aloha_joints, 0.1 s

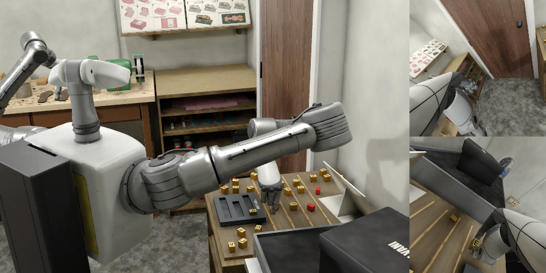R joints 94 62 -101 104 -73 99 12, 475 -271 91, 5 4 -100, -73 -68 -6, 7, tips 16 35 134, 17 67 135, 7 48 68, -11 46 61. L joints -16 82 64 124 95 -100 25, 381 558 338, 0 0 -100, -100 0 0, 104, tips 9 10 133, 25 -112 135, 6 -113 135, -11 -113 131. Torso joints 685. Camera -527 -882 823, 70 60 -39, 64 -77 -5
[-0.280, 1.435, 1.115, 2.167, 1.666, -1.754, 0.437, 1.00, 0.009, 0.010, 0.133, 0.025, -0.112, 0.135, 0.006, -0.113, 0.135, -0.011, -0.113, 0.131, 1.638, 1.090, -1.770, 1.812, -1.273, 1.732, 0.205, 0.06, 0.016, 0.035, 0.134, 0.017, 0.067, 0.135, 0.007, 0.048, 0.068, -0.011, 0.046, 0.061, 0.685]

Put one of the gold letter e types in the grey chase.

[-0.280, 1.435, 1.115, 2.167, 1.666, -1.754, 0.437, 1.00, 0.009, 0.010, 0.133, 0.025, -0.112, 0.135, 0.006, -0.113, 0.135, -0.011, -0.113, 0.131, 1.605, 1.082, -1.751, 1.746, -1.124, 1.665, 0.468, 0.00, 0.017, 0.055, 0.127, 0.020, 0.049, 0.128, 0.007, 0.048, 0.067, -0.011, 0.045, 0.061, 0.685]
